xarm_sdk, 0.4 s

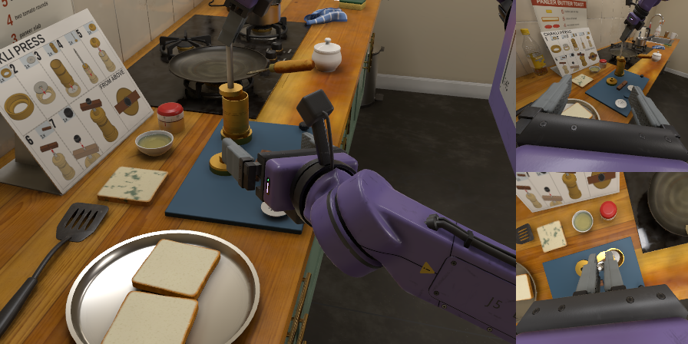R 645 -170 260, 46 -6 -89, -14 -99 0, 13. L 472 299 287, 55 -82 -17, -83 -54 -13, 94. Base. Camera 371 846 616, 17 -82 -55, -98 -20 -1
right.set_servo_cartesian([645.3, -170.2, 259.6, 180.0, -27.4, -7.9])
right.set_gripper_position(118)
left.set_servo_cartesian([471.7, 299.3, 287.4, -142.7, -77.5, -93.9])
left.set_gripper_position(850)
base.move(0.0, 0.0, 0.0)

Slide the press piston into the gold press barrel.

right.set_servo_cartesian([642.9, -194.7, 252.0, 180.0, -27.4, -9.4])
right.set_gripper_position(1)
left.set_servo_cartesian([471.5, 300.1, 287.2, -142.7, -77.5, -93.9])
base.move(-0.1, 0.0, 0.0)
